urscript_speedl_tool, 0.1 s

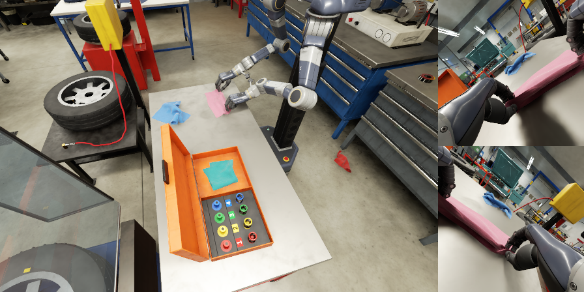R 2 789 1137, -38 92 -13, -87 -40 -28, 1, tips 16 43 122, 24 59 125, 5 58 124, -10 43 56, -22 42 51. L 54 789 938, -40 91 -8, 89 41 19, 0, tips 17 -44 122, 24 -57 124, 5 -53 123, -10 -43 56, -22 -42 51. Base. Camera 817, -1 77 63, 100 1 0

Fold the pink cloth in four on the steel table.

speedl(in_tool([0.004, 0.016, -0.020, 0.00, 0.00, 0.00]), a=5) # right
rq_move(255) # right
set_thumb([0.000, 0.000, 0.000]) # right
set_index([0.000, 0.000, 0.000]) # right
set_middle([0.000, 0.000, 0.000]) # right
set_ring([0.000, 0.000, 0.000]) # right
set_little([0.000, 0.000, 0.000]) # right
speedl(in_tool([0.001, -0.021, -0.020, 0.00, 0.00, 0.00]), a=5) # left
rq_move(255) # left
set_thumb([0.000, 0.000, 0.000]) # left
set_index([0.000, 0.000, 0.000]) # left
set_middle([0.000, 0.000, 0.000]) # left
set_ring([0.000, 0.000, 0.000]) # left
set_little([0.000, 0.000, 0.000]) # left
set_base([0.000, 0.000, 0.00])
